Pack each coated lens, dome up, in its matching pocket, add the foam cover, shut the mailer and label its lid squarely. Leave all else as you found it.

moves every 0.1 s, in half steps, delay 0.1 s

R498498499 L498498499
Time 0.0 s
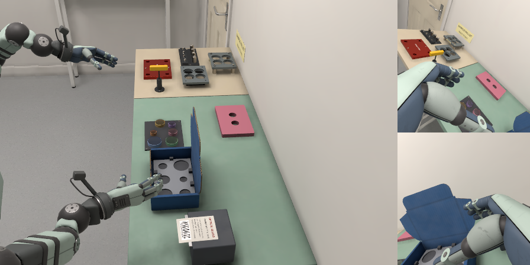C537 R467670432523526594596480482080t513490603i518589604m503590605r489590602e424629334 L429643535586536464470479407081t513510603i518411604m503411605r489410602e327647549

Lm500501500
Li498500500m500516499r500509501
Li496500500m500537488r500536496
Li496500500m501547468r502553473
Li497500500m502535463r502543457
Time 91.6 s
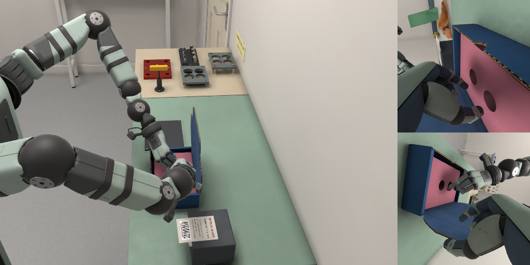C537 R502675437558571541442500581022t513515604i513563605m506537563r491534555e437605374 L487693476565576505493500600022t513485604i513436606m505464562r492466555e419608537

L490434597500536494500
L491434616499544491500
L495436613499544491500
L511448598500540494500
L527464572501532496500
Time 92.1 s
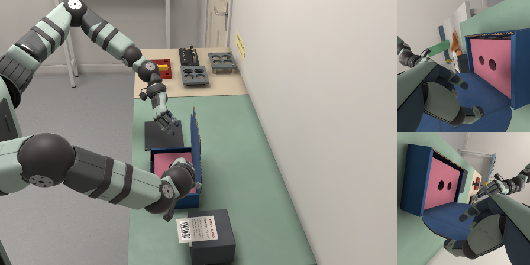C537 R501675437558571541442500581022t513515604i513563605m506537563r491534555e437605375 L486677502567572480528501596022t513485604i513437606m505464562r492466555e403606548

L536486537501520496500
L535502504501508498500
L521506495
hold
hold
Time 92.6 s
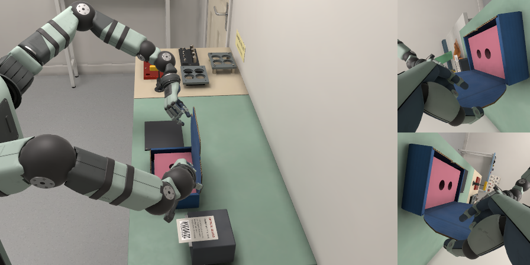C537 R502675437558571541442500581022t513515604i513563605m506537563r491534555e437605374 L493676506565571474537500593023t513485604i513437606m505464562r492466555e409608545

hold
R509504505 L511504500
R521512512 L524510498
R522514521499506502500 L528512489500496500500
R514510526500512500500 L523510479500488500500
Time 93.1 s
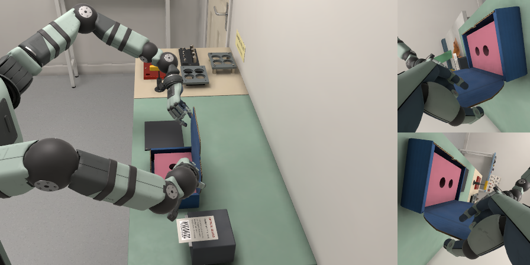C537 R505677440558571540443500582022t513515604i513563605m506537563r491534555e439610377 L497678506566571475536500593023t513485604i513437606m505464562r492466555e413610544

R501502526501520498500 L509504476500478500500
R491498520500530500500 L496498477500470500500
R485496512500536500500 L489496483501466498500i500499500
R487498506501538498500 L490496488501462498500e478494513
R490500505501538498500t500504500i500498500 L492498488500460500500t500498500
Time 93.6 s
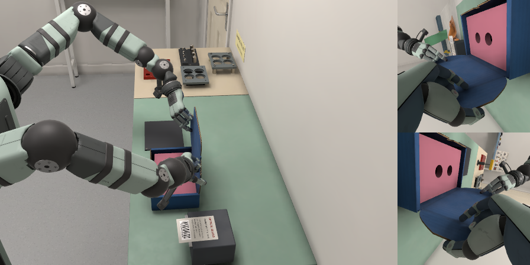C537 R505678444567571523468500595025t513513604i513563605m506537563r491534555e436601382 L498679502570571494509500600025t513487605i513437605m505464562r492466555e409608545

R489498507500538500500t500509499i500494499m500500498r500500498 L492498488500462500500t500497500
R489498507500540500500t501513499i500491499m500500497 L492498486500462500500t500496500
R488498508500540500500t501512499r500500497e485478529 L490498486500460500500t501495500
R487498512500540500500t501509499i500497500m500500497 L491498484500460500500i500503499
R486498514500538500500t501505499i500501500r500500498 L492498482500462500500t502490499i500507499m501500498r500500498
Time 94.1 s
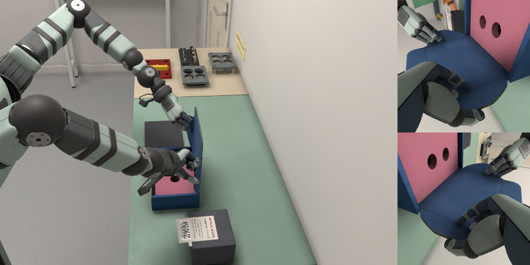C537 R503678445571571498503500600017t512516604i513555604m506537559r491534552e431593389 L496679501568571519473500596026t511489605i513438605m505464562r492466555e407606546

R487498517500538500500t500499500i499508501m499500502r500500503 L492498480500462500500t502489499i500508499m501500497
R487496519502538501500t500498500m499500504 L491498478500462500500t502488498i500507499r500500498
R487498519502534501500t501500501e493504536 L493498474500468500500t501497500i499493501m500500502r500500502
R489498517501528498500m500500502e501512522 L494498475500474500500m500500502
R492498510500516500500t502504500e504512512 L496498482500484500500t502499500
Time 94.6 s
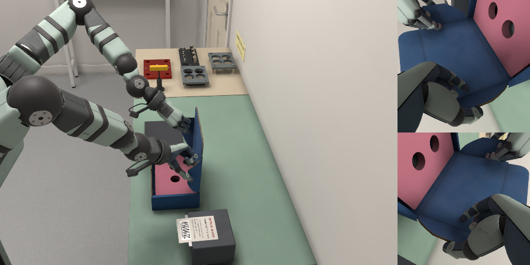C537 R500678448567571476533500594026t511511605i513563605m505537562r491534555e428591398 L495679497559571539445500584023t511487605i512439605m506464561r492466555e412601540

R494498504500506500500t502505500e504508506 Li500498500m500499501
Rt502506499e503504503
Lt502496500
Rt502506499 Lt502496500
Lt502495500
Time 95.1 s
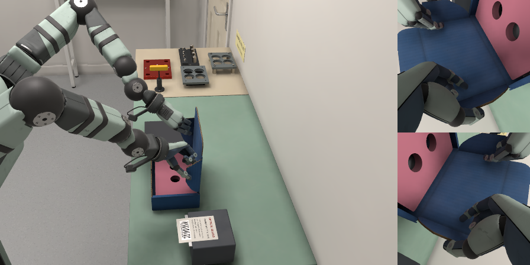C537 R500678449566570474536500593023t513514604i512563605m505536562r491534555e428592399 L494679496558571540443500582024t512487605i512437605m506463562r492466556e413600538

hold
Rt501504500
hold
Rt500501500i500498500 Lt501498500i500502500
Rt500499500i500495500 L497500497500502500500t500499500i500505500
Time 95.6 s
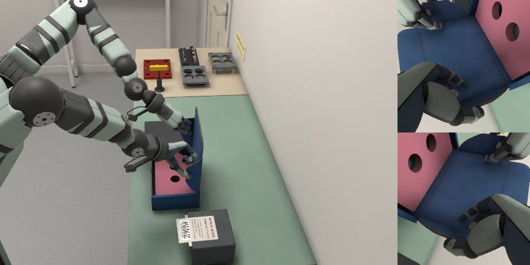C537 R500678449566570474536500593022t513515604i513563605m505536562r491534555e428592399 L494679496558571540443500582023t513486605i512437605m506463562r492466556e413600538

R496500499500496500500 L497500497500504500500t500499500
R494500498500492500500i500495500 L495500496500506500500t500499500i500505500
R491498495500490500500t500501500i500495500 L494498498501510498500t501499500i500505500
R489498494500488500500t500501500i500495500 L492498497501514498500i500505500
R489498494500484500500i500495500 L490500498500518500500i500505500e486518520
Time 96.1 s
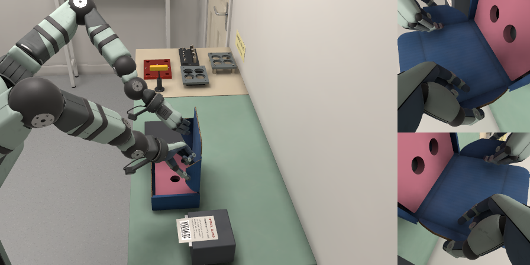C537 R499678449568571479529500596021t512513604i513556605m505536562r491534555e428591397 L494679496561570536450500586021t512488605i513445605m506463562r492466556e411601541

R488498493501482498500i500495500 L488500498500518500500i501505500
R488498493501484498500i500495500 L490498498501518498500i501505500
R489498496500486500500i500495500 L491498497501516498500i501505500
R491496497502490501500i500495500 L492498497501512498500i500505500
R493498495503492499500i501495500 L494498498500506500500i500505500
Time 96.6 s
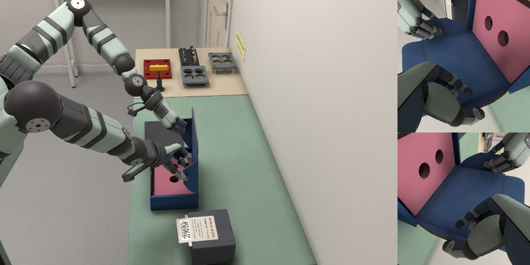C537 R496678448570570489515500599018t512512604i513548606m505536563r491534555e429590392 L492679496567570526463500593018t512488605i514452606m506463562r492466556e407605545

R495498496i501494500 L494498498500504500500i501505500
R497498497500498500500t500504500i500497499 Lt501494500i501503499
Rt501510499i501494497m500500499r500500499 Lt501487498i501508496m500500498r500500498
Rt501517497i502489494m500500497r500500498 Lt502480496i503515492m500500497
Rt501523495i503484492r500500497 Lt502478494i503515490r500500497
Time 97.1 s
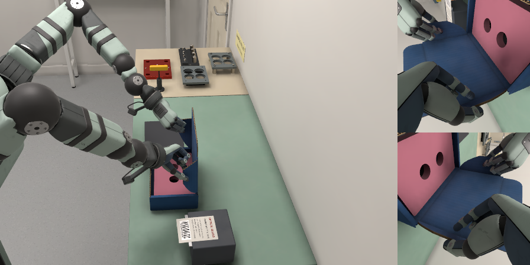C537 R496678448571570491513499599006t513518604i515538602m505537561r491534554e429590391 L492679496567570525465500594003t512479604i515465602m506463561r492466554e407605546

Rt501518495m500500497 Li502509494m500500497
Rt502516496i502491496m500500497r500500498 Lt501487497i501506498r500500498
Rt502514496i501492497r500500498 Lt501493499i500502501m500500497r500500498
Rt502515496i502491496m500500497r500500498 Lt502491498i501505499r500500498
R496500500t502517495i502489494r500500498 Lt502488497i501508496m500500497r500500498
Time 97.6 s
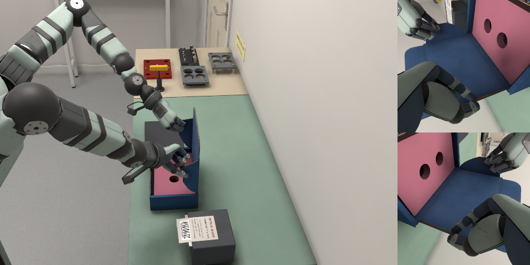C537 R496678448571570491513499599000t512523604i516533602m505537557r491534551e429590391 L491679495567570525465500594000t512477604i515465602m506463557r492466551e407605546

R495502502t503517494m500500497r500501498 L498500495t502489497r500500498
R492502504499502497500t504520493i503487492r500501498 L495502492501500498500t502492498i501503498m500500498r500499498
R490504503m500501498 L492502488501502498500t502489497i500504497m500500498r500499498
R490504505501502498500 L491502490501502498500t502487496i500506496m500499498
R490504505501502498500m500501499r500501499 L493502489t502485495i500508495r500499499
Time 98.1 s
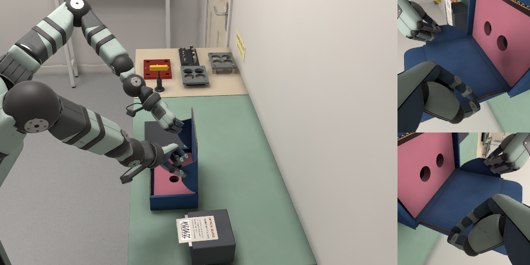C537 R495678449572569490514499599000t512523604i516532601m505537553r491535548e429590392 L490680494568569525466500594000t513476604i517466602m506463553r492465548e407605546

R489506507501502496500 L492504488499502497500t502484495i500510494r500499499
R483508505500502496500 L488504487500502496500i501510494
R477514504500500494500 L485508488500500494500t503482494i502513493
R473520503502500490500 L479516488502500490500
R470526500502500488500 L474522490500502487500t503481494
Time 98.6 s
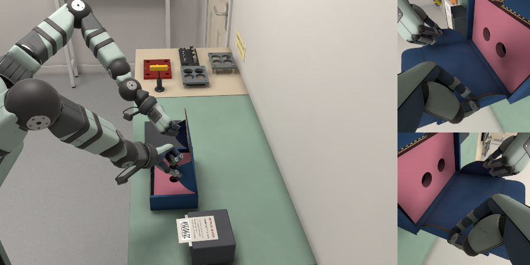C537 R491681450575565490515498599000t512523604i516533602m505538553r491536547e429591395 L487682491571566524467501594000t513476604i516466602m506462553r492464547e407608547

R471528498500500487500 L473526492501502485500
R475532497500500487500e514528507 L474530495501500485500
R478534496500500487500e521536495 L477534498501500485500
R482532491500500487500e523538489 L480534501502500488500
R487530489502500490500 L485532505502500490500
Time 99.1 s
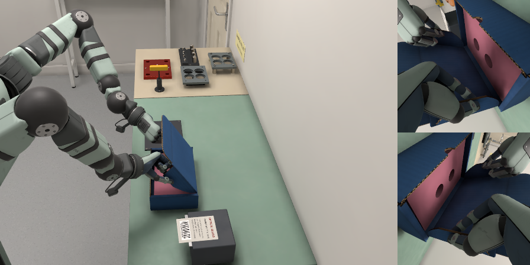C537 R484688449583555490515495599000t513524604i516533602m505538553r491536547e432597396 L481690491580555525468505594000t513476604i516466602m506462553r492464547e406619550

R493522489501500492500 L488524508501500492500
R496514494 L493514506
L497504501501500498500t503482494i503514491
L498502499
hold
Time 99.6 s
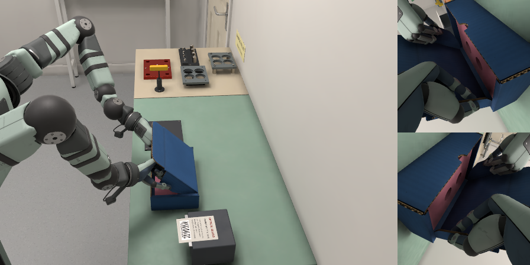C537 R484690449585552490515494599000t512524604i516533602m505538553r491536547e433600397 L480692492582552525468506594000t512476604i516466602m506462553r492464547e406623551

hold
hold
Rt503512497i502492495
R499500497t500502499i500499499
Rt500499500i500501500
hold
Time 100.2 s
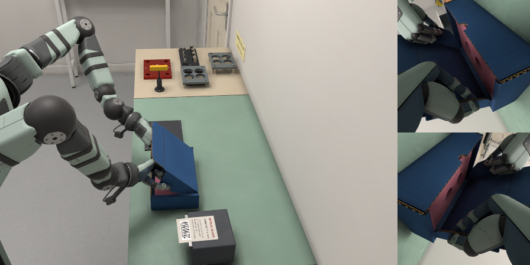C537 R484691448585552490515495599002t511522604i516534602m505538553r491536547e433600397 L480692492582552525468506594000t512476603i516466602m506462553r492464547e406623551

Rt501500500i500500501
Rt501500500i500501501
Rt501497499i499503501
Rt501493500i498515503m500499504r500499503
Rt501492501i497519503m500499506r500499504
Rt500496501i498517501m500499506r500499505
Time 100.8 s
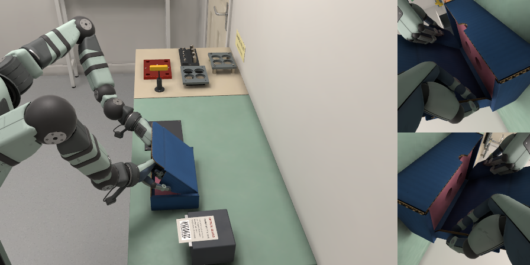C537 R484691448585552490515495599010t512517603i514543605m505537555r491535549e433600396 L480692492581552525468506594000t512476603i516466602m506462553r492464547e406623551

Rt500500501i499509500m500500504r500499505 Lt505482494
Rt500503500m500499503
Rt500503500i500502500m500500502
Rt500503500m500500502r500500501
R493500495t500503500
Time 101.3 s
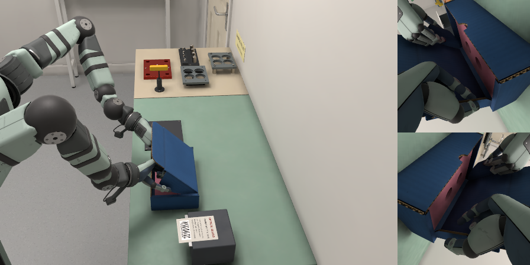C537 R484691448585552490515495599016t513517604i513556605m505536562r491534555e433600396 L480692492582552525468506594000t512476604i516466602m506462553r492464547e406623551

R482502491500500504500t500503500
R467504486501500509500t500503500
R454508481500500511500t500503500
R453504470501500515500
R466496449501498526500e492470452
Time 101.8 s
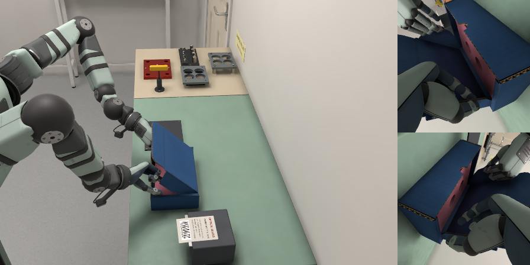C537 R475692444580559490515496599012t513522604i513556605m505536562r491534555e433597394 L480692492582552525468506594000t512476604i516466602m506462553r492464547e406623551

R481486429501498532500e486458427
R496476418502500535500e479454413
R505466423506504536500
R513454443511510534500
R518446468515516529500
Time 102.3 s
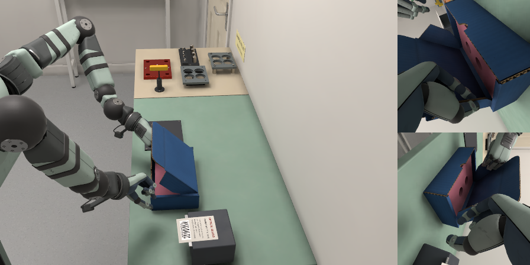C537 R474686426558581492519496598012t513522604i513556605m505536562r491534555e426585374 L480692492582552525468505594000t512476604i516466602m506462553r492464547e406623551

R521442491517522523500
R522438504521526518500
R522438510522528516500
R520440514520528516500
R522442521522528516500
